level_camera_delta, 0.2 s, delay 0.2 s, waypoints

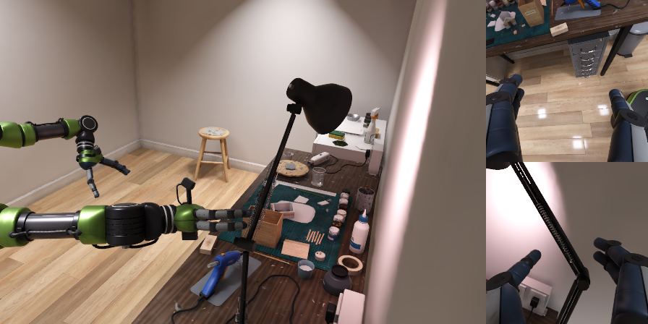R 24 403 630, 97 -19 -16, -22 -41 -88, 80, tips 0 -49 146, 12 48 147, -12 48 147. L -459 654 1215, 68 71 -19, -50 25 -83, 126, tips 0 75 145, 12 -74 147, -12 -74 147. Camera 1601, 2 41 91, 100 -6 0

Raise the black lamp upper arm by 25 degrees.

R550437546479504505505t500498500i500503500m500503500 L500500500
